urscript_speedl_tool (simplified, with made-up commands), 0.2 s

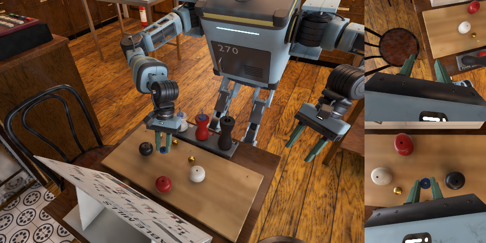R -97 597 533, -10 94 -33, -95 0 30, 26. L 300 484 406, -41 88 -25, -53 0 85, 50. Base. Camera 1430, -3 66 75, 100 5 0

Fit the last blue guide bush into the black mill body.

right: speedl(in_tool([-0.004, -0.118, -0.180, 0.00, 0.00, 0.00]), a=5)
right: rq_move(252)
left: speedl(in_tool([0.000, 0.000, 0.000, 0.00, 0.00, 0.00]), a=5)
left: rq_move(138)
set_base([0.000, 0.000, 0.00])
